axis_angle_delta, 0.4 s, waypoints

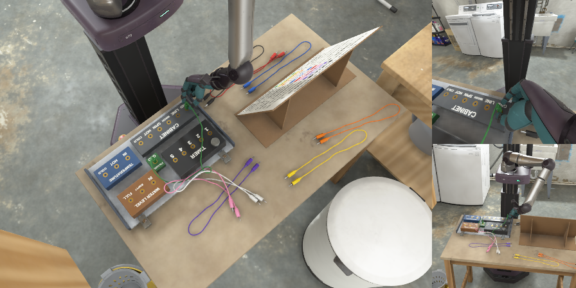R 283 33 50, 7 -61 -79, -100 -2 -7, 9, tips 15 30 124, 15 64 126, 6 43 72, -10 41 65, -21 39 59. Base. Camera 845 -233 1149, -33 21 -92, 63 77 -5

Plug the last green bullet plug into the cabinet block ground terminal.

position: 0.2 -0.2 0.8; rotation: 0.03 0.99 -0.11 2.1; gripper: 1.0; thumb: 0.0 0.0 0.0; index: 0.0 0.0 0.0; middle: 0.0 0.0 0.2; ring: 0.0 -0.1 0.1; little: 0.0 0.0 0.0
base: 0.1 0.0 0.0
